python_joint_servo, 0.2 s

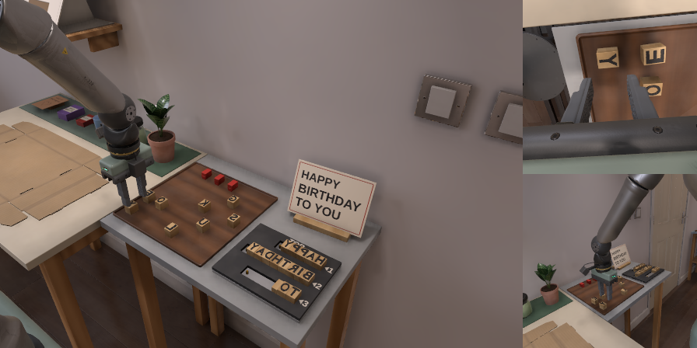R joints -39 33 -17 112 14 38 104, 471 205 60, 0 -1 -100, 100 0 0, 38. Torso joints 496. Base. Camera 15 -483 645, 68 48 -56, 58 -81 2
arm.servo_j([-0.683, 0.573, -0.293, 1.948, 0.249, 0.657, 1.809])
arm.gripper.move(0.038)
torso.move(0.496)
base.move(0.000, 0.000, 0.000)

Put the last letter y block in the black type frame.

arm.servo_j([-0.689, 0.596, -0.259, 1.922, 0.233, 0.652, 1.859])
